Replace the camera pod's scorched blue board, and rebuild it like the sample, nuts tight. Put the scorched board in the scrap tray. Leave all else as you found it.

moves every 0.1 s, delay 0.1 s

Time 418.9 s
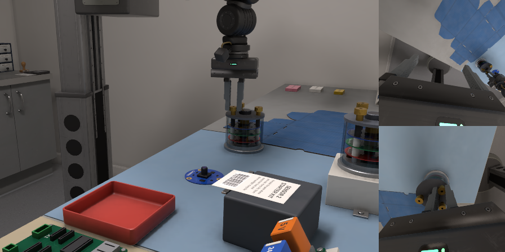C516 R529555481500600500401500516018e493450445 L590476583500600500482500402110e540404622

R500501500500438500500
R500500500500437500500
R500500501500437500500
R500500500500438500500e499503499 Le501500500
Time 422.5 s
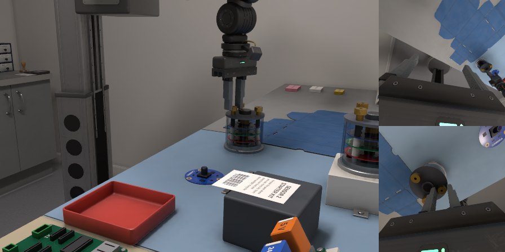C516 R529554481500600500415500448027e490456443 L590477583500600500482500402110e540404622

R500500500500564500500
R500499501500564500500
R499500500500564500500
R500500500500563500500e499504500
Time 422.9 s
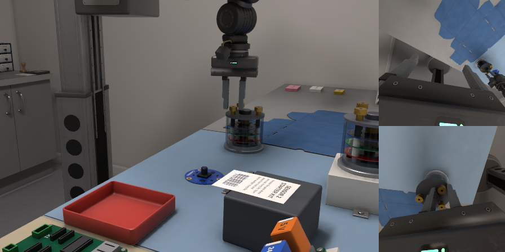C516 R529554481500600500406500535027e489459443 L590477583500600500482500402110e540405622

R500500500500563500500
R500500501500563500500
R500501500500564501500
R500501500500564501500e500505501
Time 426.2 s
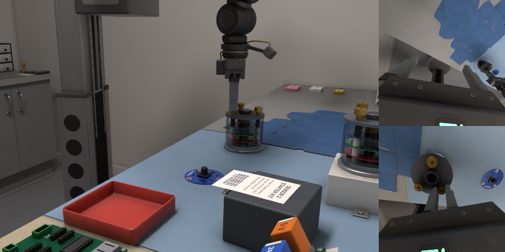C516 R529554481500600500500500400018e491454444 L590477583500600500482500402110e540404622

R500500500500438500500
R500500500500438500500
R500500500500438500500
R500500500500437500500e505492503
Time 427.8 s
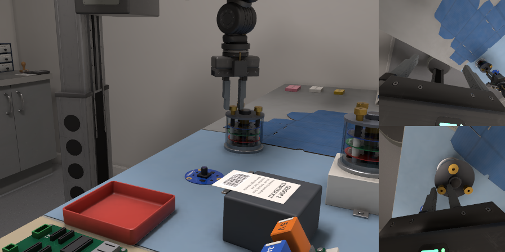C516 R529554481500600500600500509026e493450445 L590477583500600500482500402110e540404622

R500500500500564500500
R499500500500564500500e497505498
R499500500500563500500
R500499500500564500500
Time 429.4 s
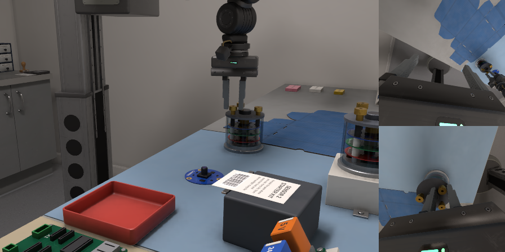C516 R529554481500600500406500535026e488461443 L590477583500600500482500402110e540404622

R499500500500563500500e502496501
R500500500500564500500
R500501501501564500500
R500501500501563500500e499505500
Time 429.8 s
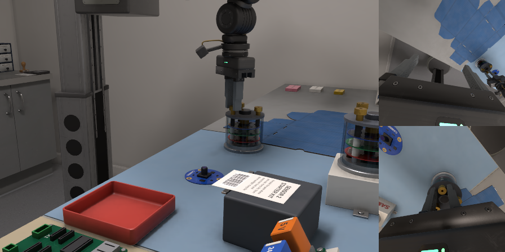C516 R529554481500600500469500595026e488461443 L590477583500600500482500402110e540404622

R500501499500559500500
R500500500500539500500
R500500501500516500500
hold
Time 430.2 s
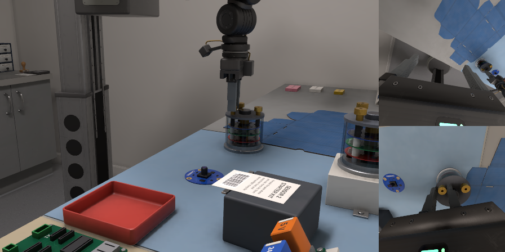C516 R529554481500600500535500594026e488463443 L590477583500600500482500402110e540404622

hold
R500500500500500500488
hold
hold
hold
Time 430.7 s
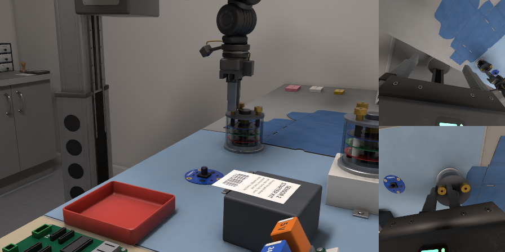C516 R529554481500600500536500593019e488463443 L590477583500600500482500402110e540404622

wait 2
R500499500500498500495
R500499500500488500500
R500499500500475500500
R500499500500459500500
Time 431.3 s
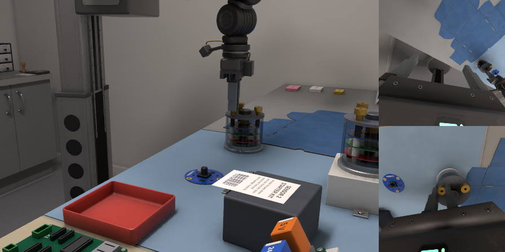C516 R529554481500600500530500595018e488463443 L590477583500600500482500402110e540404622

R500499500500446500500e503493501
R500499500500440500500
R500499500500438500500
R500499500500437500500e503492501
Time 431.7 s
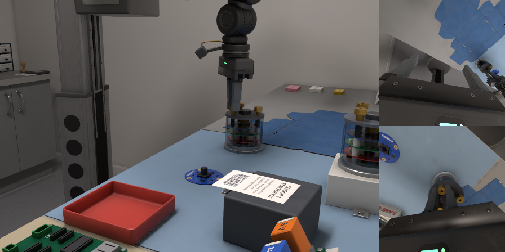C516 R529554481500600500463500593018e489461443 L590477583500600500482500402110e540404622

R500499500500438500500
R500499500500438500500
R500499501500437500500
R500499501500438500500
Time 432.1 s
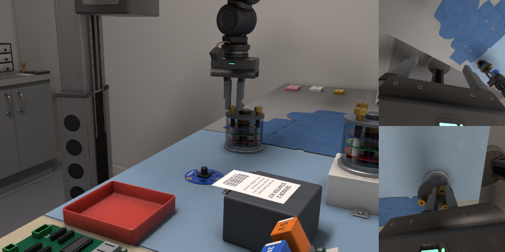C516 R529554481500600500405500530018e489458443 L590477583500600500482500402110e540404622

R500499500500438500500e503491501
R500499500500438500500
R500499501500438500500
R500499501500438500500
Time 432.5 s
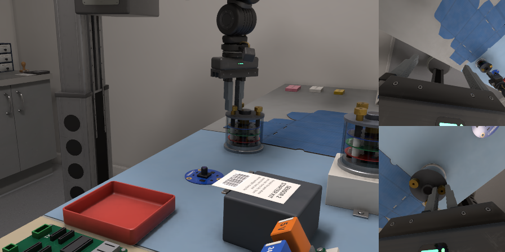C516 R529554481500600500416500445018e491456444 L590477583500600500482500402110e540404622

R500499501500437500500e502492501
R500499500500437500500
R501499500500437500500
R500499501500438500500e502492501
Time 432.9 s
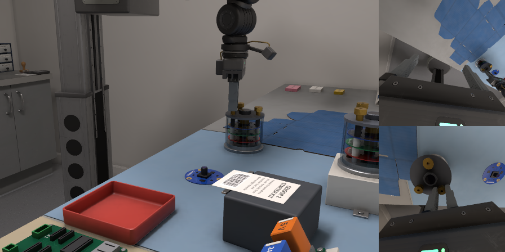C516 R528554481500600500490500401018e492453445 L590476582500600500482500402110e540404622

R500499501500437500500
R500499501500438500500
R500499501500438500500
R501499501500437500500
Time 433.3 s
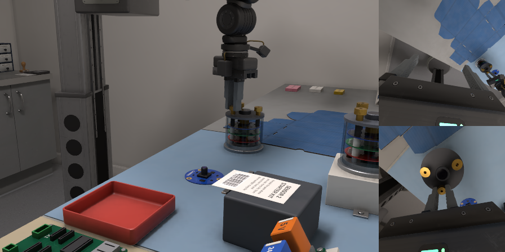C516 R528554481500600500569500428018e493451445 L590477582500600500482500402110e540404623

R500499501500438500500e501499501
R500499500500438500500
R500499500501442500500
R500499500500462500500
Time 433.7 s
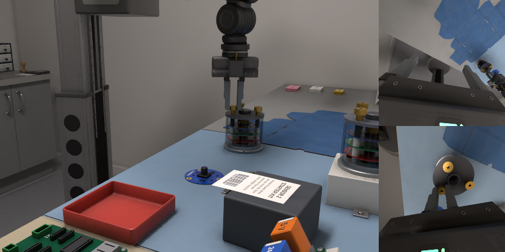C516 R528554481500600500600500508018e493450446 L590477583500600500482500402110e540404622

R500499500500484500500
hold
hold
R500499501500507500510
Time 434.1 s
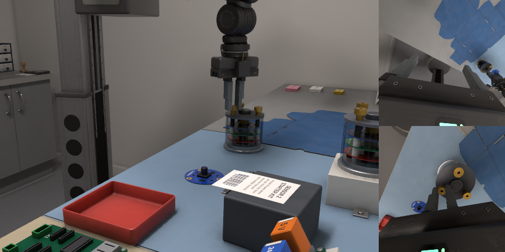C516 R529554481500600500591500541018e493449446 L590477583500600500482500402110e540404622

R500498501500515500508
R500498500500534500500
R500499500500552500500
R500500500500562500500e498505499 Le500500500
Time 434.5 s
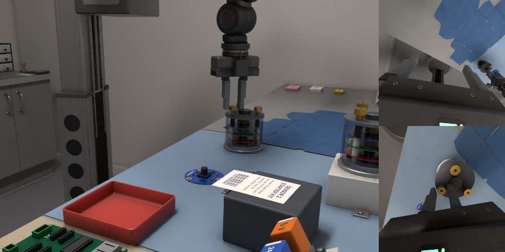C516 R529554481500600500598500519027e493450445 L590477583500600500482500402110e540404622

R500500500500563500500
R500500500500563500500
R499500500500564500500
R499500500500564500500
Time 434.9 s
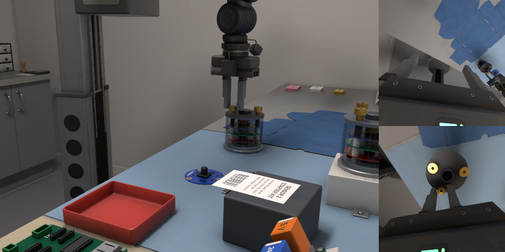C516 R529554481500600500577500437026e492452445 L590477583500600500482500402110e540404622

R500500500500563500500e498505499
R500500500500563500500
R500500501500564500500
R499500500500564500500
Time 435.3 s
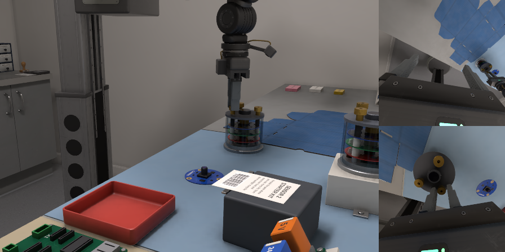C516 R529554481500600500499500400026e490455444 L590476582500600500482500402110e540404622

R500500500500563500500e500503500
R500500500500563500500
R500500501500564500500
R500499500500564500500
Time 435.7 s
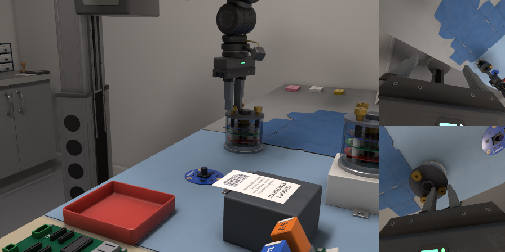C516 R529554481500600500421500438026e490457443 L590477583500600500482500402110e540405622

R500500500500564501500
R500500500500564500500e499504500
R500500501500564500500
R500499500500563500500
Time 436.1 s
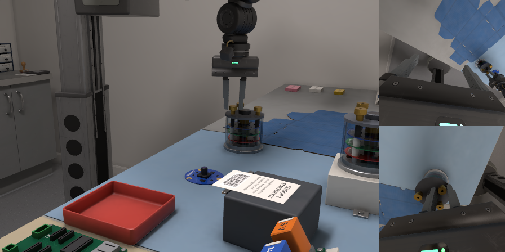C516 R529554481500600500403500524026e489460443 L590477583500600500482500402110e540405622

R500500500500563500500e498503499
R499501500500564500500e502497501
R500500501500563500500
R500501501500564500500
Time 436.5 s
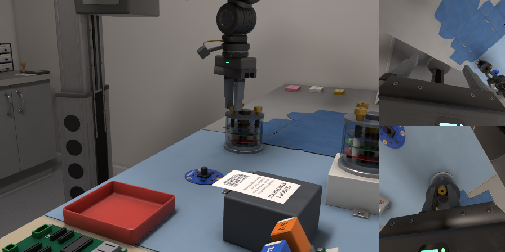C516 R529554481500600500458500591026e488461443 L590477583500600500482500402110e540404622

R500501500500559500500e498503499
R500501500500539500500
R500500500
R500500500500503500500
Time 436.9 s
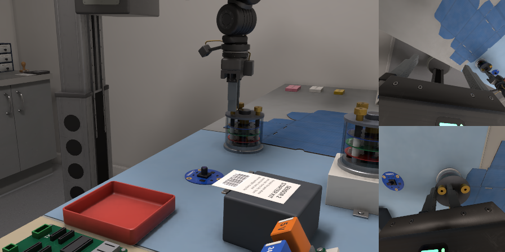C516 R529554481500600500533500594026e488462443 L590477583500600500482500402110e540404622

hold
hold
R499499501500499500488
hold
R500500500
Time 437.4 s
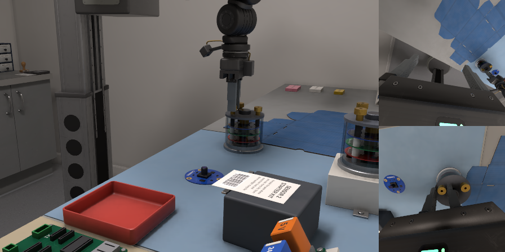C516 R529554481500600500536500593026e488462443 L590477583500600500482500402110e540404622

hold
R500500500500498500500
R500500500500489500495
R500500500500476500500
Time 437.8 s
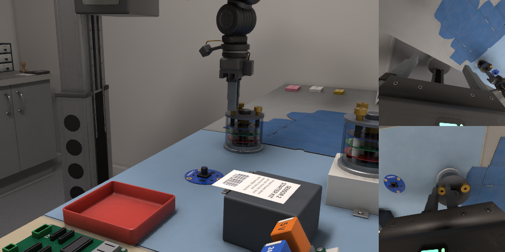C516 R528554481500600500535500594018e488462443 L590477583500600500482500402110e540404622

R500500500500459500500
R500500500500446500500
R500500500500439500500e503493501
R500500500500437500500
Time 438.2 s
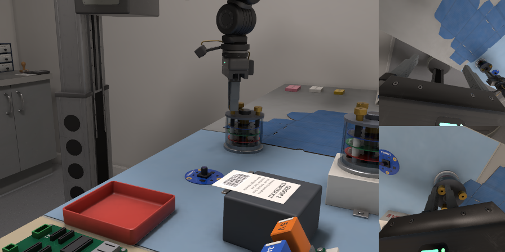C516 R528554481500600500484500599018e488461443 L590477583500600500482500402110e540404622

R500500500500438500500
R500500500500438500500
R500500500500438500500e504493502
R500500500500438500500
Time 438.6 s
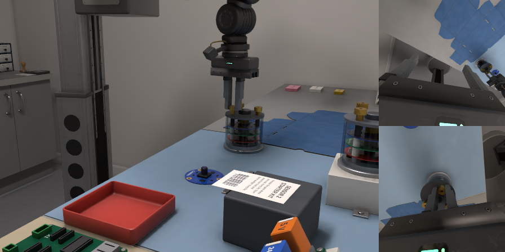C516 R528554481500600500413500550018e489459443 L590477583500600500482500402110e540404622

R501500500500438500500
R501500500500437500500
R501500500500437500500e505492503
R500500500500438500500
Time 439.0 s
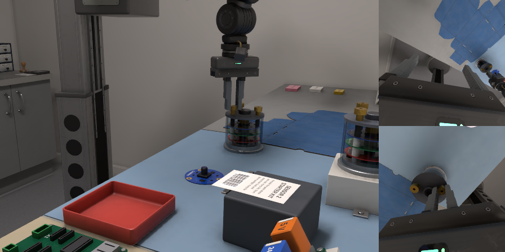C516 R529554481500600500406500465018e490456444 L590477583500600500482500402110e540405622

R500500500500437500500
R500500500500438500500
R500500500500438500500e503494502
R500500500500438500500
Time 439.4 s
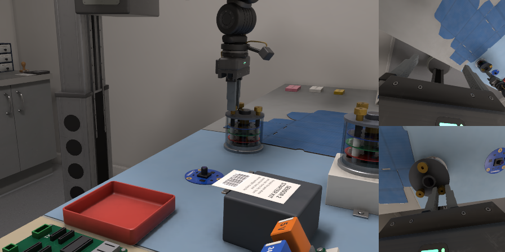C516 R528554481500600500468500405018e491453444 L590477583500600500482500402110e540404622

R500500500500438500500e506491504
R500500500500438500500
R500500500500438500500
R500500500500437500500
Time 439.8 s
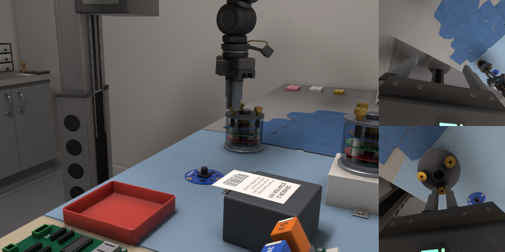C516 R528554481500600500552500414018e493450445 L590477583500600500482500402110e540404622

R500500500500437500500e500501500 Le499500500
R500500500500438500500
R500500500500438500500
R500500501500442500500
